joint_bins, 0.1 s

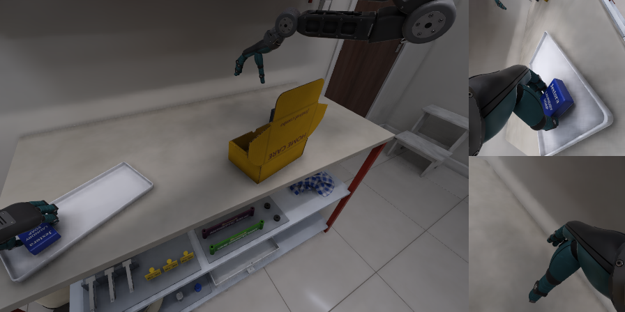R joints -56 15 10 143 10 -49 14, 256 -296 1055, 3 4 -100, 100 -9 2, 96, tips 15 -12 123, 21 106 124, 4 106 125, -13 107 122. L joints 40 55 -95 47 -8 52 10, 440 454 880, 46 -10 -88, 11 99 -5, 50, tips 15 -16 124, 21 -80 126, 4 -81 125, -12 -77 122. Torso joints 621. Base. Camera -74 460 1359, 33 -67 -66, -88 -48 5

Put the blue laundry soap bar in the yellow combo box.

128 128 128 128 128 128 128 255 128 128 128 128 128 128 128 128 128 128 128 128 134 140 125 150 121 121 133 93 128 127 127 128 130 127 128 130 127 128 130 128 128 128 128 128
